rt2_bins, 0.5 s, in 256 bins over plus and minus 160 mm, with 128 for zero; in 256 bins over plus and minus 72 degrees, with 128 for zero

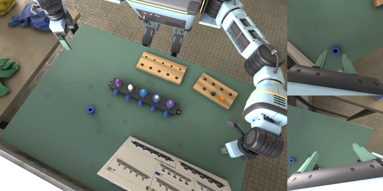R 421 -335 991, 0 0 -100, -93 -37 0, 110. L 655 448 901, 0 0 -100, -56 83 0, 46. Base. Camera 819 156 1628, -34 -13 -93, -32 95 -1

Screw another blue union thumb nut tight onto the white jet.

0 128 128 128 128 128 128 0 127 127 116 128 128 133 148 128 128 128
